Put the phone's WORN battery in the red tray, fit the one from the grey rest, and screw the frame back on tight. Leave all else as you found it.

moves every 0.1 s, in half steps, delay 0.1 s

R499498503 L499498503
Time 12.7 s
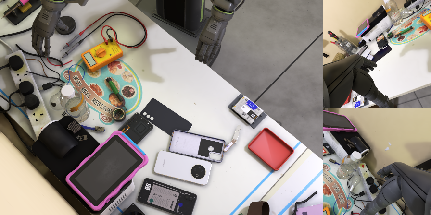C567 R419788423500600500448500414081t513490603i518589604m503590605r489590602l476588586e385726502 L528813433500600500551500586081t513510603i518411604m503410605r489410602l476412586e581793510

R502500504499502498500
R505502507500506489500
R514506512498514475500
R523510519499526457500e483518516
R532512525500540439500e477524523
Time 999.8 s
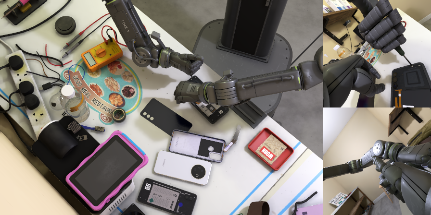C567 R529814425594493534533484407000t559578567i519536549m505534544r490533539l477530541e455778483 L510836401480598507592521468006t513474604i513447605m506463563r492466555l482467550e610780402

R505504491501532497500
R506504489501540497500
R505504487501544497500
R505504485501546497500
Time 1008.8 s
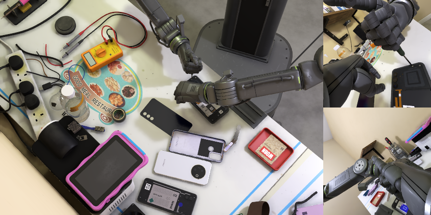C567 R529814414590493456456484412000t559578567i519536549m505534543r490533539l477530541e464794510 L510836401480598507592521468006t513474604i513447605m506463563r492466555l482467550e610780402

R494502485499556498500
R492502486499560498500
R488504486499564498500
R486504486499566498500
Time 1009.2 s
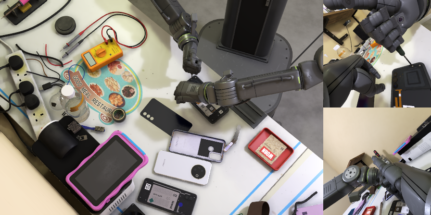C567 R527814411571493430430484431000t559578567i519536549m505534543r490533539l477530541e479805519 L510836401480598507592521468006t513474604i513447605m506463563r492466555l482467550e610780402

R484504487501566497500
R484504487501566497500
R483504490501566497500
R482504493499566498500
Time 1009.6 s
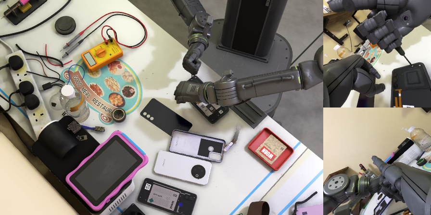C567 R524814407539493408409484462000t559578567i519536549m505534543r490533539l477530541e499813522 L510836401480598507592521468006t513474604i513447605m506463563r492466555l482467550e610780402

R481504495499566498500e604526474
R480504498499566498500e591522459
R480504498499566498500e586516453
R482504499499562498500
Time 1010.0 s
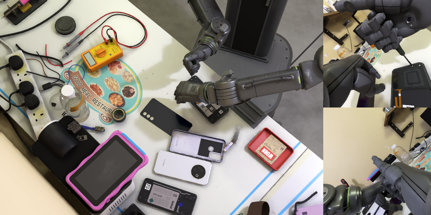C567 R519814406502493400401484499000t559578567i519536549m505534544r490533539l477530541e516817516 L510836401480598507592521468006t513474604i513447605m506463563r492466555l482467550e610780402

R483502501499556498500
R486502504498546501500
R489502505498538501500e537502459
R493498503497524499500e517502469
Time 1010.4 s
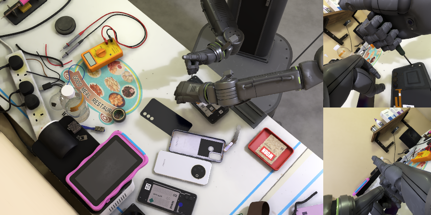C567 R515814406471493404406484529000t559578567i519536549m505534544r490533539l477530541e527818509 L510836401480598507592521468006t513474604i513447605m506463563r492466555l482467550e610780402

R496494502
R498490501
R501488502
R501490502
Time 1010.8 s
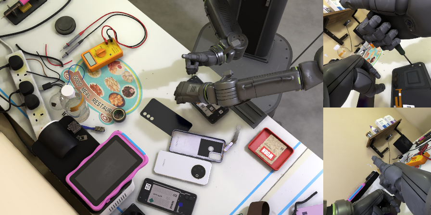C567 R514813406464493407408484536000t559578567i519536549m505534543r490533539l477530541e527818507 L510836401480598507592521468006t513474604i513447605m506463563r492466555l482467550e610780402

hold
hold
hold
R513496501500458500500e457498542
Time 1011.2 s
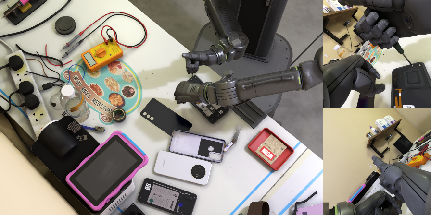C567 R514812406464492407408485537000t559578567i519536549m505534543r490533539l477530541e528818507 L510836401480598507592521468006t513474604i513447605m506463563r492466555l482467550e610780402

R529494501500416500500e408492580
R539496510500384500500
R544498516500374500500
R543498525498370501500
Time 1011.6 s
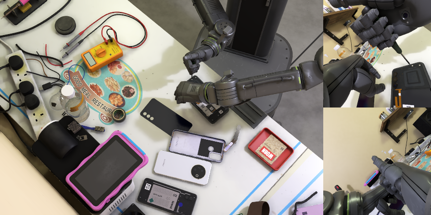C567 R521811406519492402403484482000t559578567i519536549m505534543r490533539l477530541e507816520 L510836401480598507592521468006t513474604i513447605m506463563r492466555l482467550e610780402

R541498531498368501500
R533500536501368502500
R523504540503368503500
R510506544503370503500
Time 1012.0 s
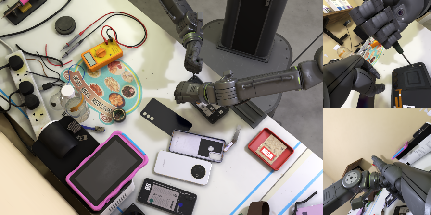C567 R530810412582490444443483420000t559578567i519536549m505534543r490533539l477530541e470799514 L510836401480598507592521468006t513474604i513447605m506463563r492466555l482467550e610780402

R498508546503372503500
R488508548504370505500
R485510547505374507500
R487510536505406507500
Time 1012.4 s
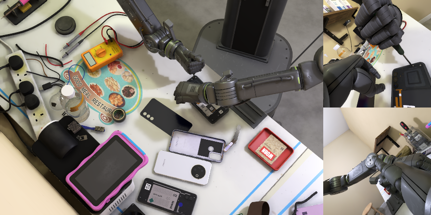C567 R530812422599490513511482402000t559578567i519536549m505534543r490533539l477530541e454780490 L510836401480598507592521468006t513474604i513447605m506463563r492466555l482467550e610780402

R491508521
R498506510502480504500
hold
R501504502
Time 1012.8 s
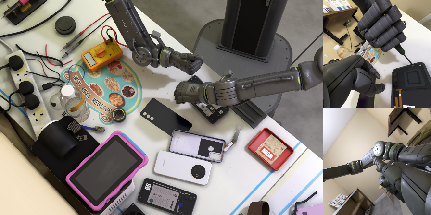C567 R529813425593492535533485407000t559578567i519536549m505534543r490533539l477530541e454777483 L510836401480598507592521468006t513474604i513447605m506463563r492466555l482467550e610780402

R503504501
hold
hold
hold
R500504500
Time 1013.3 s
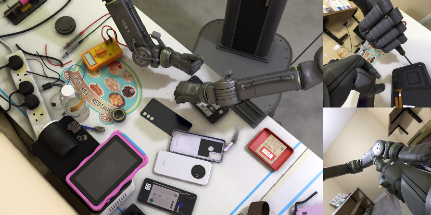C567 R529814425593492535533484407000t559578567i519536549m505534543r490533539l477530541e455777483 L510836401480598507592521468006t513474604i513447605m506463563r492466555l482467550e610780402

R500506500
R501506497500508500500
R502506495500518500500
R505504491499530498500
R506504489501540497500
R505504487501544497500
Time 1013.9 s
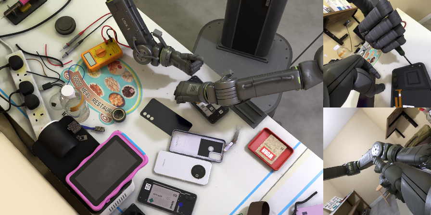C567 R529814424597493524523484404000t559578567i519536549m505534544r490533539l477530541e454779487 L510836401480598507592521468006t513474604i513447605m506463563r492466555l482467550e610780402

R505504485501546497500
R505504485501548497500
R503504486501548497500
R501504487501548497500
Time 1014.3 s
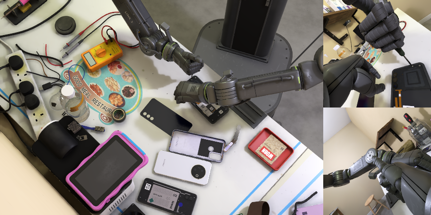C567 R530814420600493497496484401000t559578567i519536549m505534543r490533539l477530541e455783496 L510836401480598507592521468006t513474604i513447605m506463563r492466555l482467550e610780402

R500504485501548497500
R500504485501548497500e530542550
R498504486501548497500
R498504486499550498500
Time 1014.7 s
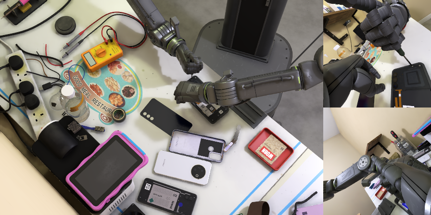C567 R530814416595493470469484406000t559578567i519536549m505534544r490533539l477530541e459789505 L510836401480598507592521468006t513474604i513447605m506463563r492466555l482467550e610780402

R496504486499552498500
R494502485499554498500
R492502486501556497500
R491502484501560497500
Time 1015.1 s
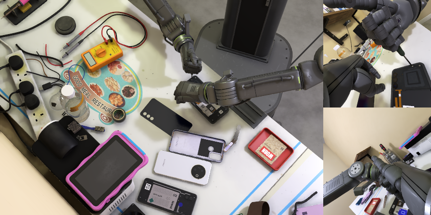C567 R529814413582493443443484420000t559578567i519536549m505534543r490533539l477530541e471800515 L510836401480598507592521468006t513474604i513447605m506463563r492466555l482467550e610780402

R488504486499564498500
R486504486499566498500e621560534
R484504487499566498500
R484504487501566497500
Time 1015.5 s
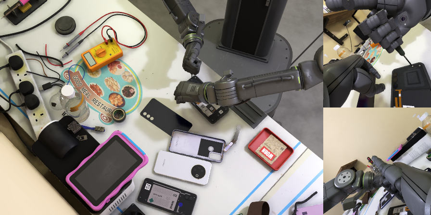C567 R526814409556492418418484445000t559578567i519536549m505534543r490533539l477530541e491810522 L510836401480598507592521468006t513474604i513447605m506463563r492466555l482467550e610780402

R483504490501566497500
R482504493501566497500
R481504495499566498500e598524470
R479504496499566498500e581520455
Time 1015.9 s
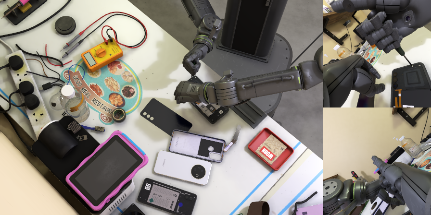C567 R521814406522493403403484480000t559578567i519536549m505534544r490533539l477530541e510816521 L510836401480598507592521468006t513474604i513447605m506463563r492466555l482467550e610780402

R480504498499566498500e578516448
R480504500499562498500
R484504503499556498500
R486504504500548500500
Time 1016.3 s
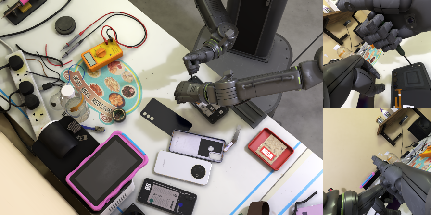C567 R516814406485493401403484516000t559578567i519536549m505534544r490533539l477530541e523818513 L510836401480598507592521468006t513474604i513447605m506463563r492466555l482467550e610780402

R489502505499538498500e539502458
R493498503497526499500
R494494502
R498490501
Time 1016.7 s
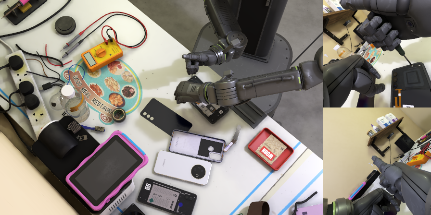C567 R514814406465493407408484536000t559578567i519536549m505534543r490533539l477530541e528818508 L510836401480598507592521468006t513474604i513447605m506463563r492466555l482467550e610780402

R501488502
R501490502500500500500
hold
hold
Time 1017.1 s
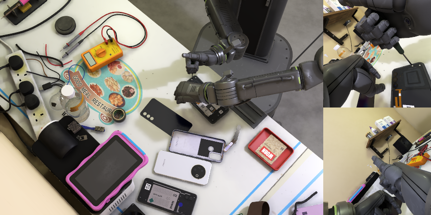C567 R514812406464493407408484537000t559578567i519536549m505534543r490533539l477530541e528818507 L510836401480598507592521468006t513474604i513447605m506463563r492466555l482467550e610780402

hold
R513498501500458500500
R529496501500414500500
R540496507500384500500e323476581
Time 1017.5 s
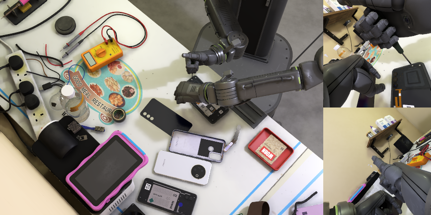C567 R515812405475493403405484526000t559578567i519536549m505534543r490533539l477530541e521818513 L511836401480598507592521468006t513474604i513447605m506463563r492466555l482467550e610780402

R544496516500372500500
R542498523500370500500
R539500531500368500500
R533500536500368500500
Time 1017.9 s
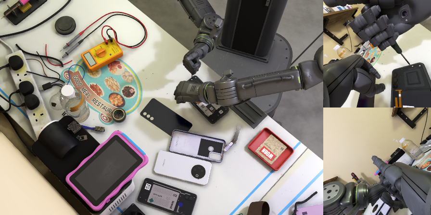C567 R525811407546491412412484455000t559578567i519536549m505534543r490533539l477530541e486809520 L510836401480598507592521468006t513474604i513447605m506463563r492466555l482467550e610780402

R524504542503370501500
R510506544503370503500
R500508546504370505500
R490508548502368506500
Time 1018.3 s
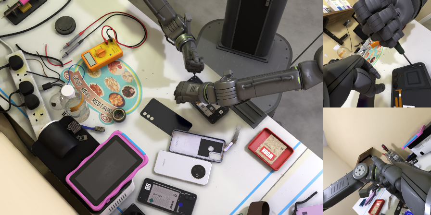C567 R531811416594490468467482407000t559578567i519536549m505534543r490533539l477530541e457787501 L510836401480598507592521468006t513474604i513447605m506463563r492466555l482467550e610780402

R485510547505374507500
R487510536505408507500
hold
R497504508502480504500
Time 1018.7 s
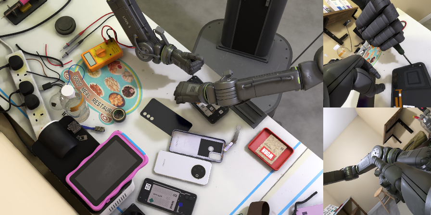C567 R529813424595491530529484405000t559578567i519536549m505534543r490533539l477530541e454777484 L510836401480598507592521468006t513474604i513447605m506463563r492466555l482467550e610780402

R502504504
R501504502
R503504501
hold
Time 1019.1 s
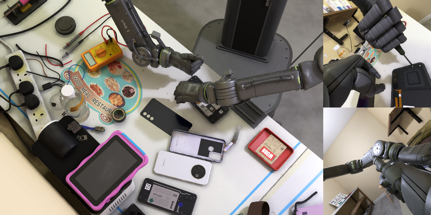C567 R529813425593492535533485407000t559578567i519536549m505534543r490533539l477530541e455777483 L510836401480598507592521468006t513474604i513447605m506463563r492466555l482467550e610780402

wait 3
R500502500
R500504500
R500506500
R501506497500508500500
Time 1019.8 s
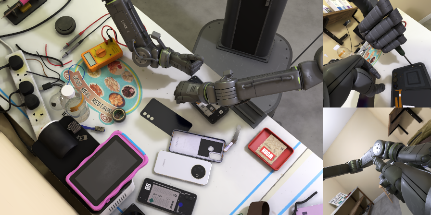C567 R529814425593493535534485407000t559578567i519536549m505534544r490533539l477530541e455777482 L510836401480598507592521468006t513474604i513447605m506463563r492466555l482467550e610780402

R504504494500520500500
R504504490499532498500
R506504489501538497500
R505504487501544497500
